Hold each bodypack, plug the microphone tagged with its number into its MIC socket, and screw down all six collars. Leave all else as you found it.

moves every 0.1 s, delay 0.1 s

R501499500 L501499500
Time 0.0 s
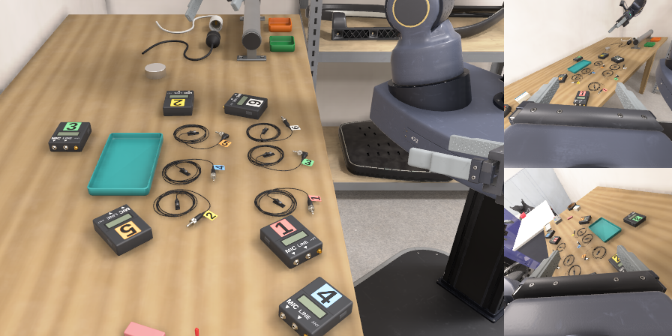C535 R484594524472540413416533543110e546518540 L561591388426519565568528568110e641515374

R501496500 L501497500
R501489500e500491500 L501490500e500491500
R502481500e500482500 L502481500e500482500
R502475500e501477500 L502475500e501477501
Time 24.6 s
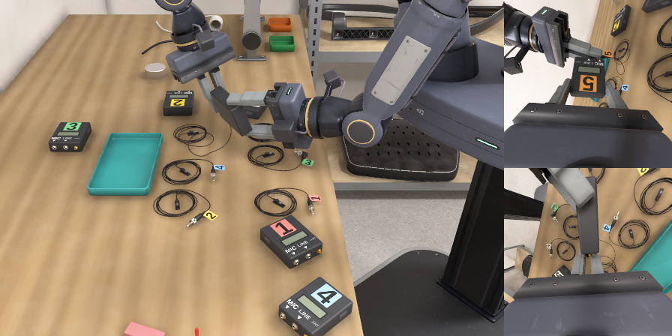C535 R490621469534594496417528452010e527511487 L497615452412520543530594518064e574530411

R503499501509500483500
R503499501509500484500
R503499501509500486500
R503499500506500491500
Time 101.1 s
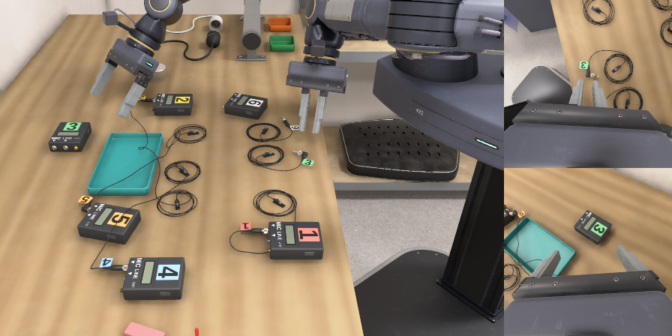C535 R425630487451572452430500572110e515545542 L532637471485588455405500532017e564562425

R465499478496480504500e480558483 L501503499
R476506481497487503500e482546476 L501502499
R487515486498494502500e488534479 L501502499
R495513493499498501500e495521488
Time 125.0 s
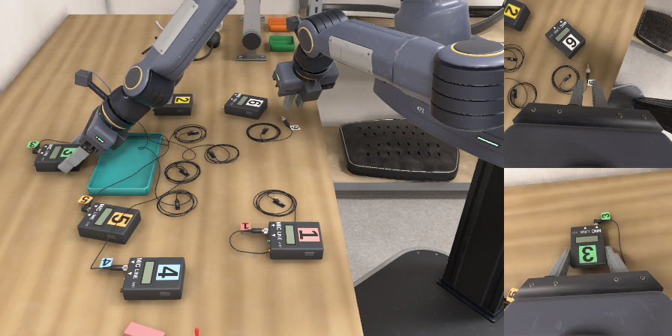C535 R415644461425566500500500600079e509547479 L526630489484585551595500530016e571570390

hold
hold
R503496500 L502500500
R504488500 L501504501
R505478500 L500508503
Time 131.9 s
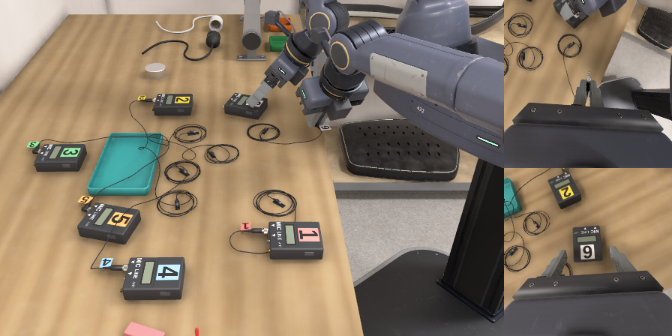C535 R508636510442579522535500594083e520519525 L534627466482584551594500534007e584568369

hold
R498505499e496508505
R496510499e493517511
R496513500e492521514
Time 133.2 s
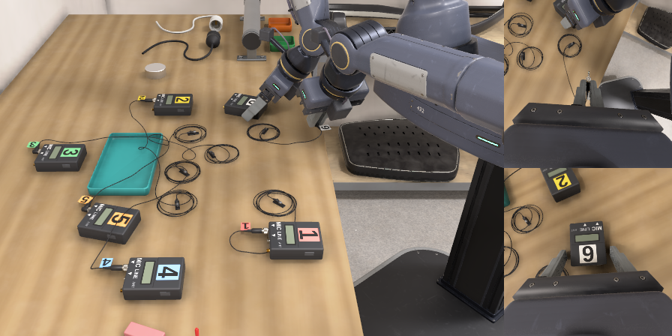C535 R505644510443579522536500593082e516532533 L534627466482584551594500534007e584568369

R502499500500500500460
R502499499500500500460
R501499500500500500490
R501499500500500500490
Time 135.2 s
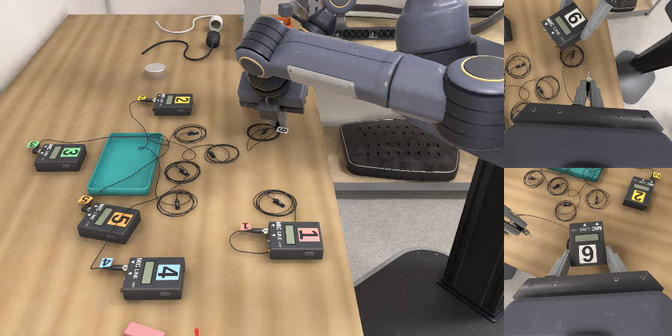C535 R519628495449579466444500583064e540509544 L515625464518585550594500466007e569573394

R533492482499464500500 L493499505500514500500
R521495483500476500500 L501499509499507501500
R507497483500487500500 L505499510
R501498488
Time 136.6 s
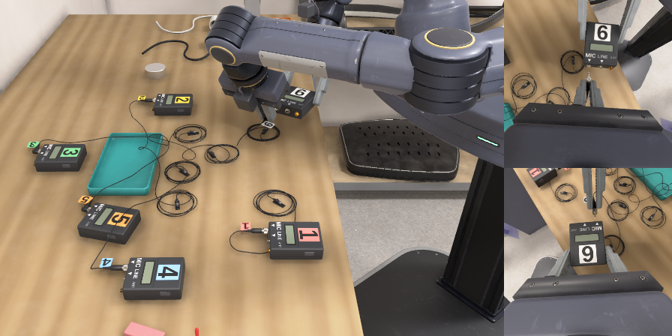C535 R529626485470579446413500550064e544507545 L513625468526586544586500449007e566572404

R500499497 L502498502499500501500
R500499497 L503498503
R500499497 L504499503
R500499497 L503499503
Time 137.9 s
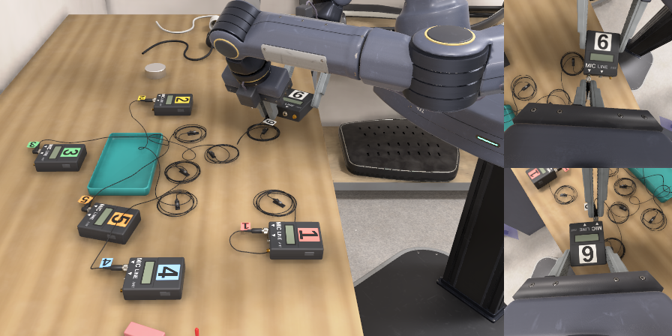C535 R528626483469579447414500550064e542507543 L514625470524587542586500450007e566571404

R497499494 L507499508
R497499494
hold
L507498509
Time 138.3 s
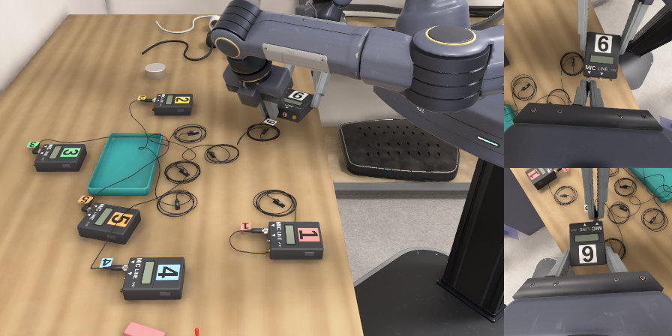C535 R528626482470579447414501551064e541507542 L514625470524588542587500450007e566571404

hold
L506499508
R498499497 L504499505
R500499499 L503499501
R501499500 L502499500
R501499500 L501499499501500499510
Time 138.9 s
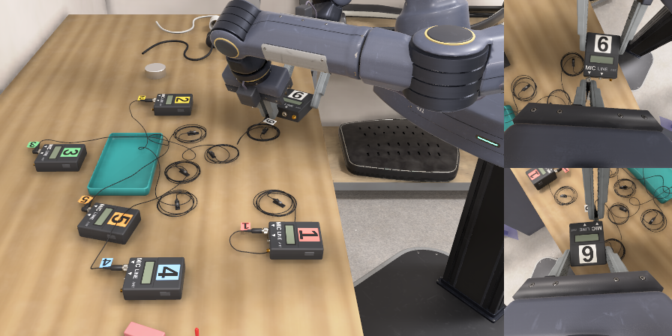C535 R527626483469579447413500550064e542507543 L514625470525587542586500449007e566571404

L501499499501500500508
hold
hold
L501499499
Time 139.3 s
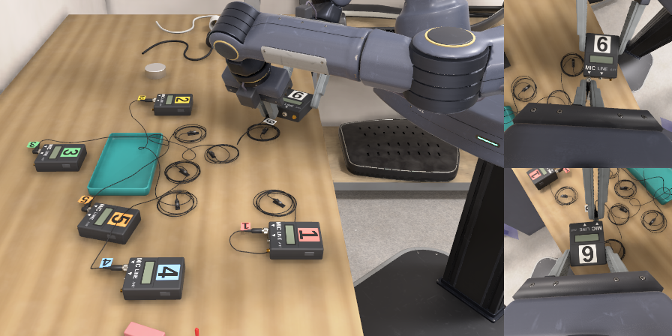C535 R527626482469579447413500550064e542507543 L514625470525587543586500449016e566572404

hold
L501500500499500500500
L502502501493500504500
R501499499 L503505501487500507500
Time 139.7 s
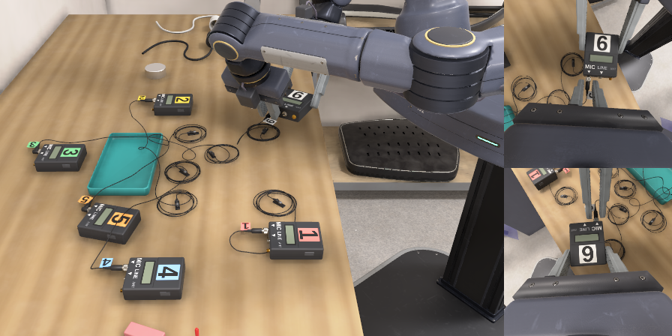C535 R527626483469579447413500550064e542507543 L513625470525587542586500450015e566571404

L503505501485501509500
L502505501486500508500
L502502500491500505500
L502501500
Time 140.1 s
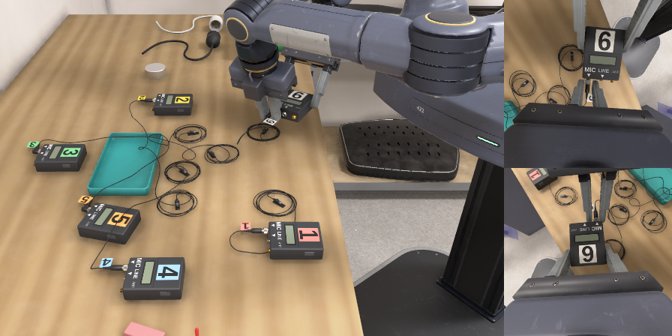C535 R527626482469579447413500550064e541507543 L514627470514596523586499449015e566565406

hold
hold
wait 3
L498499502500500501500
L496503505499499501500
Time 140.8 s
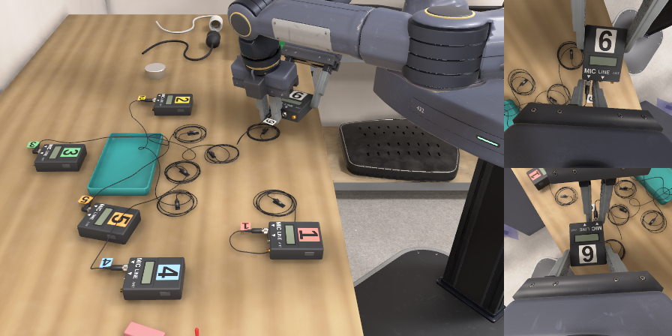C535 R527626482469579447413500550064e542507543 L514628470514597522586499449015e565565407

L500522509
L506540510
L511532504
L513508496
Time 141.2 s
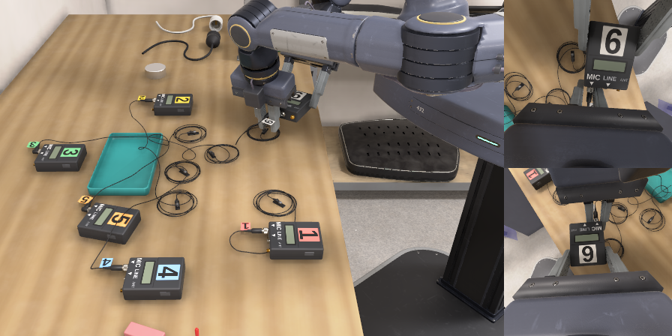C535 R527626483469579447414500551064e542507543 L514639473513597521586499450015e565571409

L507477490
L499458490
L492465497
L490488504
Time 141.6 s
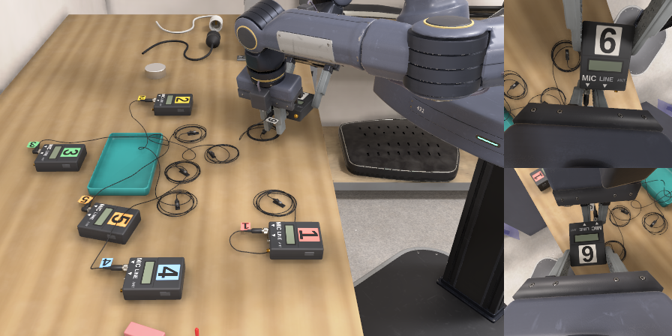C535 R528625482469578445413500549063e542507544 L515629470512597521586500450015e566565406

L496520510
L504540510
L511532504
L513508496
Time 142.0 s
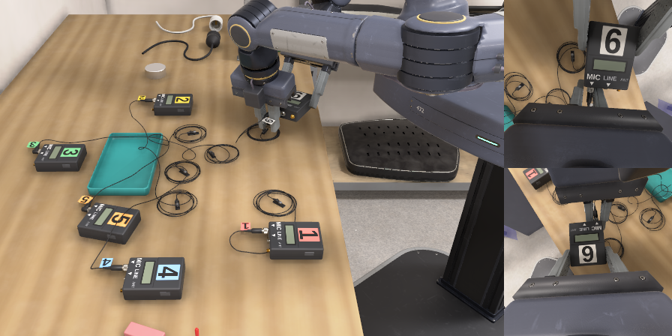C535 R527626483469579447414500551064e542507543 L514639473513597521586499450015e565571409

L507477490500500501500e503491484
L498458490
L492465497
L490489504
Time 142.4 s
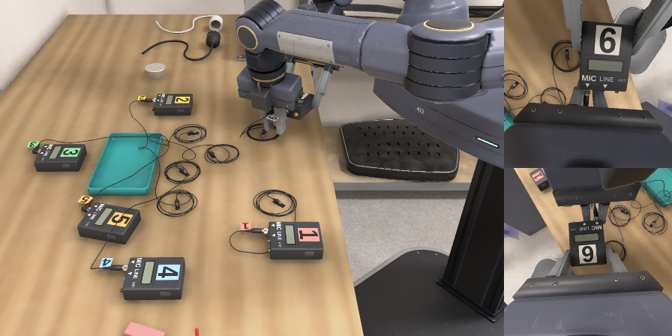C535 R528626482469578446413500549063e542507543 L516631470512597521587500450016e566567405

L496521509
L504540510
L511532504
L513508497
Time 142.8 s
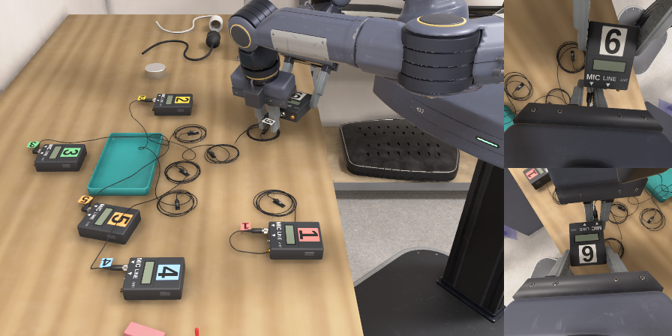C535 R527626483469579448414500551064e542507543 L514639473513597521586499450015e565572409

L507480492
L500463491
L496466495
L495484500
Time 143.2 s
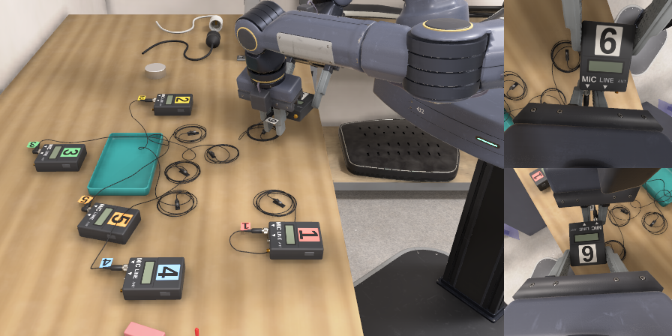C535 R528626482469578446413500549064e542507544 L515630470512597521586500450015e566566405

L497493501
hold
hold
hold
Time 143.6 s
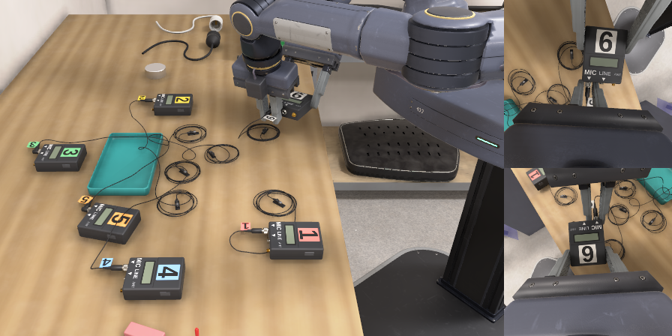C535 R527626482469579447413500550064e542507543 L514628470512597521586500450015e566565406

L500496499499499497500
L499492499497498495485
L500493500
L501497500499500499500
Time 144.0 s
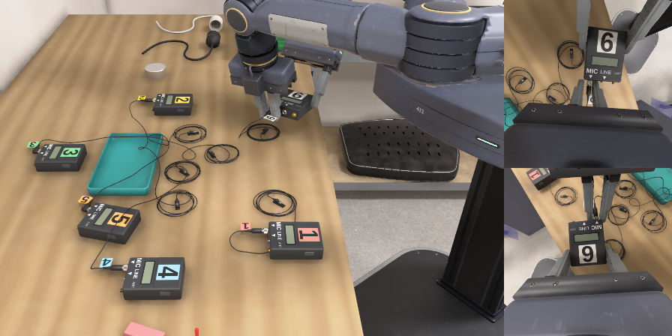C535 R527626482469579447413500550064e542507543 L513626470516597519587495451015e565565409

L502499499
hold
hold
L501500500501500501500
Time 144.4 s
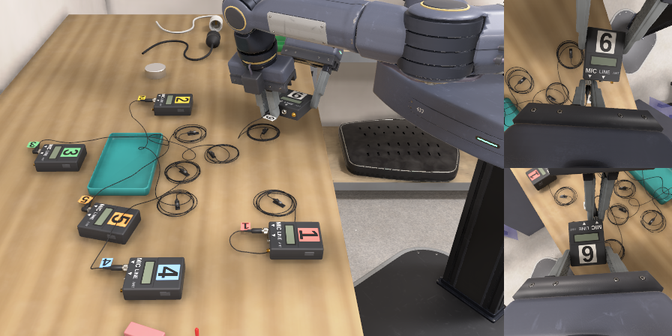C535 R527626483469579447414500550064e542507543 L514626470517597519587494451010e565564410

L500500500504500507500
L499499500507501513500
L499499500509501516500
L499499501510501517500
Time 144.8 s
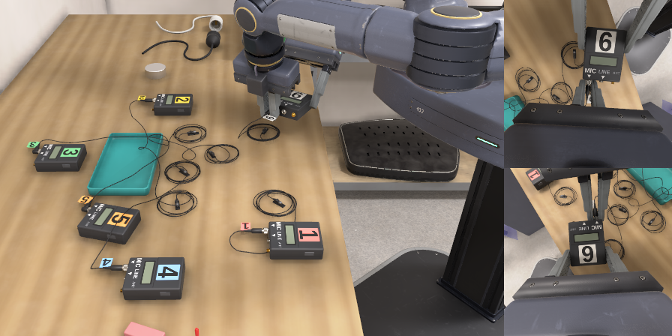C535 R527626482469579447413500550064e542507543 L513626470503596526586511450010e567565400

L499499501509502517500
L500498501508502514500
L500498501505501508500
L501499501503500504510
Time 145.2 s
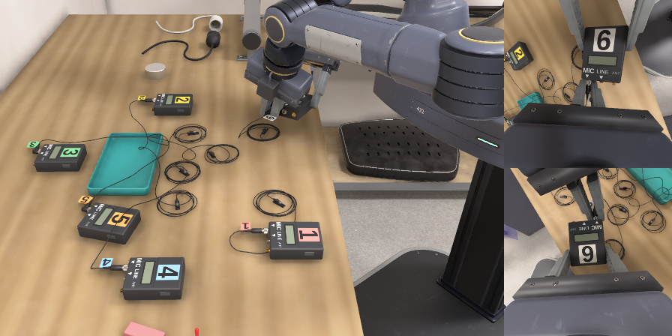C535 R527626482469579447413500550064e542507543 L513626471486592536581532451010e571566390

L501499500501500501509
L501499500
hold
hold
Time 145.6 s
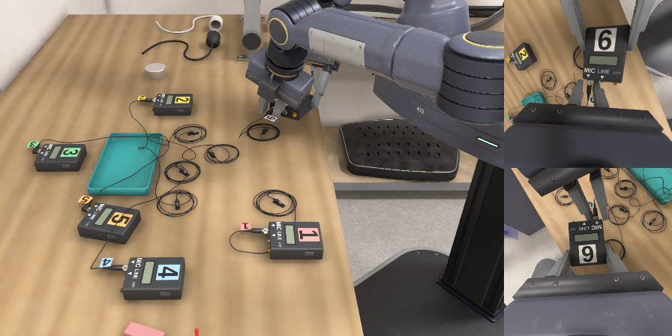C535 R527626482469579446413500550064e542507543 L513626471485591538580534451019e572567388

hold
L502491495
R501499502 L504482488500498500500
R503500509500503500500 L510476477502491498500
R502502517500508500500 L516478468504482495540e519490467
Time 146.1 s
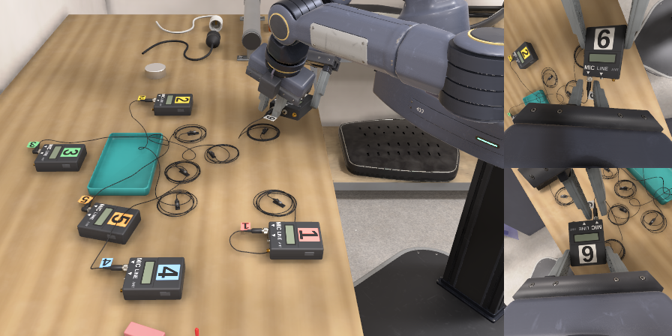C535 R527626483469579446413500549064e542507543 L513622469484591538581534452019e573565386

R490504520501520499500 L522483462505474493540e525492461
R477507520501531499500 L526491462506468492540
R474509521502536498500 L526496462508466492540
R477509523502537498500 L526496462509467493536
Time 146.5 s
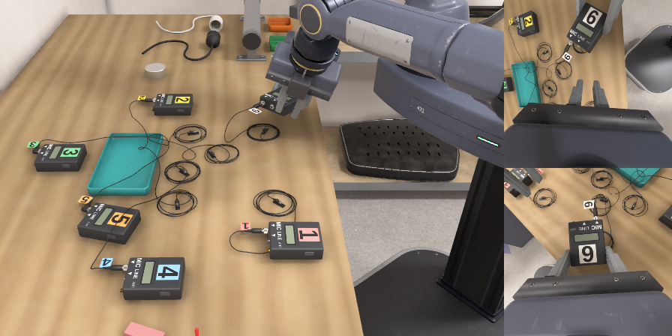C535 R521629491455580460435501576064e538510542 L523615452477590538596527493031e587559366

R480508524501538499500 L526495462510466495500e541495463
R483508524501539499500e477512482 L526494461511466496500e545494465
R485508524501539498500e480510480 L525494461512466497500e548493469
R486508522500537498500e484508483 L525495461511466498500e549493473
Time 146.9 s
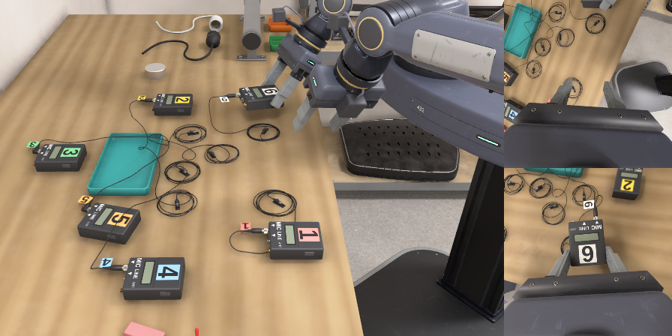C535 R512633502443582491486501599064e529515535 L533613435464586537588517544060e606556351

R486508520500534499500 L525494461511466500500e552494476
R487509517500529499500 L525495460511466502500e554497480
R492512511500519499500 L524495461511467504500e553503484
R496515505500510500500 L522495463510468504500e548508488
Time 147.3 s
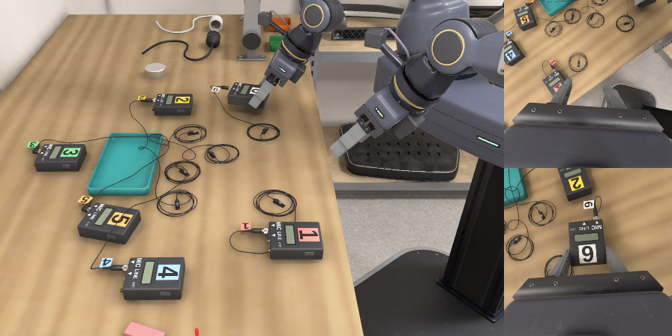C535 R506637510447583517532501595064e523519531 L544611418446580528555508583060e629555342

R499517502 L517495470507475503500e539508491
R500515501 L512497479505483503500
R501508500 L506498490502491502500
R501502500
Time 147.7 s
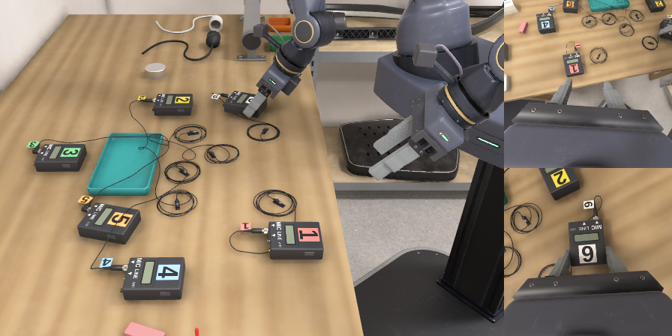C535 R506644511448583520537501593064e518526531 L550610406435574516525500597060e642558340

hold
hold
hold
hold
R501499500500500500500
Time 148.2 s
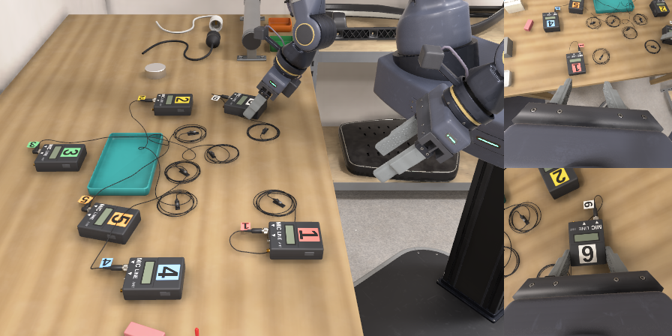C535 R506644510448583520537501593064e518527531 L550609406435574515524501597060e641558340

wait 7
R501499500500500500520
hold
hold
hold
hold
hold
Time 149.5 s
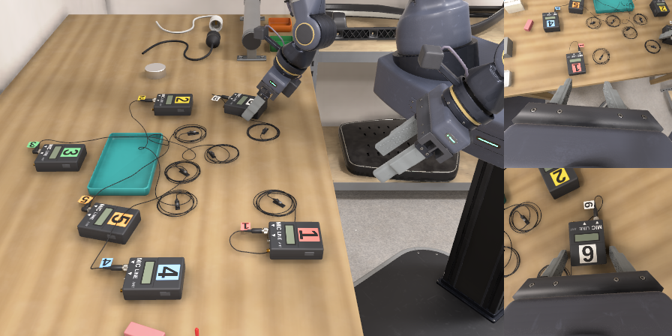C535 R506644510448583520537501593084e518526531 L550610406435574515524501597060e641558340

R501498501
R503490500
R504478498500499500500
R501463494500494500500
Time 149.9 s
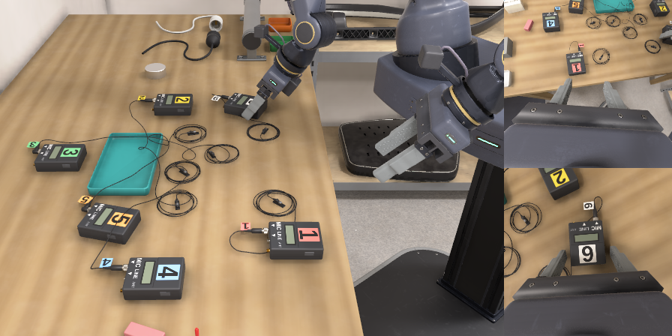C535 R506641510448583520536501593084e521521531 L550610406435574515524501597060e641558340

R496452491500488501500
R488449486500480503500
R483453484501476504500
R484464487501479504500
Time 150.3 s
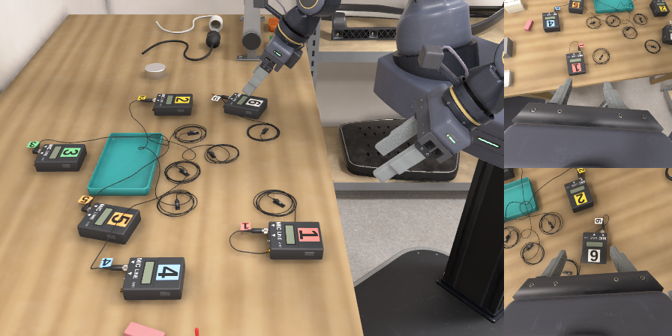C535 R504624506444582511520501598084e537504530 L550610406435574515524501597060e641558340

R489477491500485502500
R495488496500492501500
R499496500
hold
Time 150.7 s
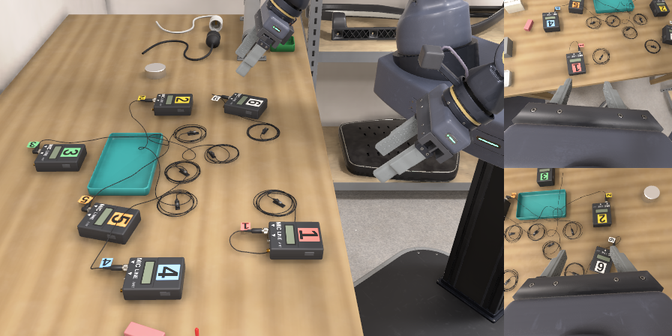C535 R499613502440580498497500600084e552495529 L550610406435574515524501597060e641558340

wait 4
R501500501
hold
hold
R501500500
hold
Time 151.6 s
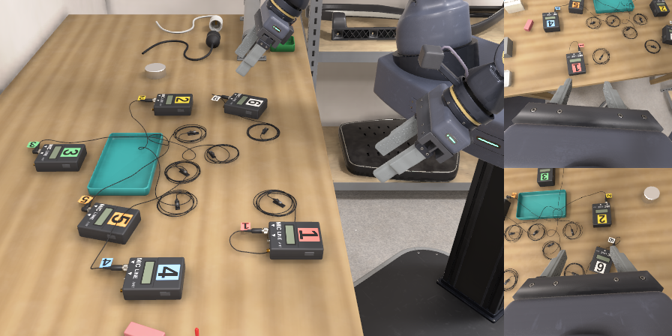C535 R499613502440580498497500600084e551495529 L550609406435574515524501597060e641558340

hold
hold
hold
hold
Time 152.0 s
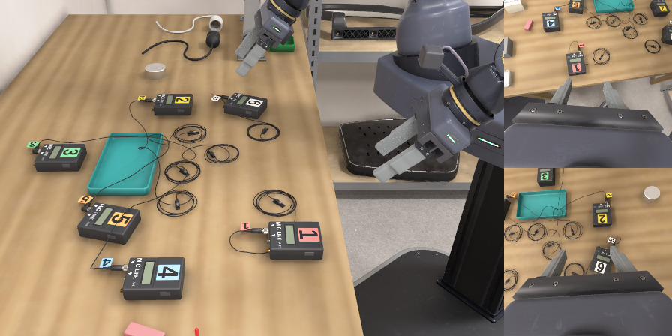C535 R499614502440580498497500600084e551495529 L550610406435574515524501597060e641558340

hold
hold
hold
hold
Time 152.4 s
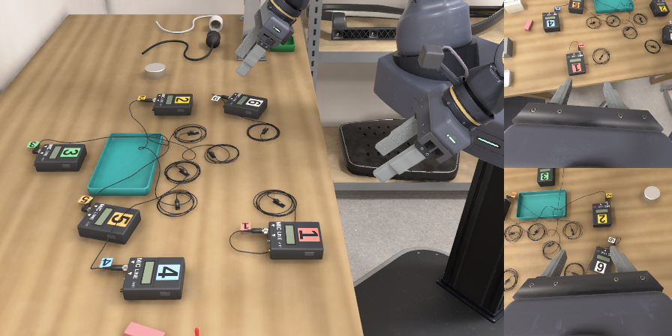C535 R499614502440580498497500600084e551495529 L550610406435574515524501597060e641558340

done
